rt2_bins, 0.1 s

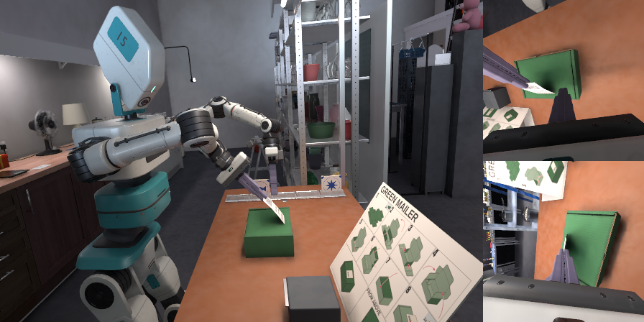R 494 32 170, 68 0 -73, -73 -1 -68, 0. L 532 130 150, 1 -34 -94, -1 94 -34, 0. Base. Camera 550 -1011 552, -11 97 -23, 99 10 -8

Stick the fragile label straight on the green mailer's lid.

0 123 128 121 127 123 128 255 130 124 125 128 128 128 255 128 128 128
